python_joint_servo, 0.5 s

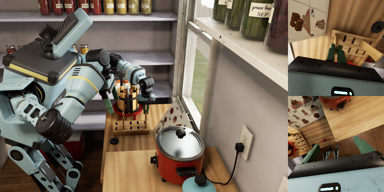R joints 116 47 -58 115 -86 115 -113, 443 -234 490, 26 0 -97, 0 -100 0, 110. L joints 100 40 -93 83 -97 79 -36, 552 253 164, -1 -1 -100, -99 -17 1, 9. Torso joints 452. Base. Camera 638 -1146 1004, -6 89 -46, 100 8 1
right.servo_j([2.030, 0.819, -1.017, 2.002, -1.494, 2.010, -1.975])
right.gripper.move(0.110)
left.servo_j([1.744, 0.699, -1.624, 1.453, -1.688, 1.374, -0.637])
left.gripper.move(0.009)
torso.move(0.452)
base.move(0.000, 0.000, 0.000)

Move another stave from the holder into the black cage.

right.servo_j([2.031, 0.818, -1.017, 2.002, -1.494, 2.010, -1.974])
left.servo_j([1.862, 0.773, -1.560, 1.551, -1.611, 1.522, -0.558])
left.gripper.move(0.000)
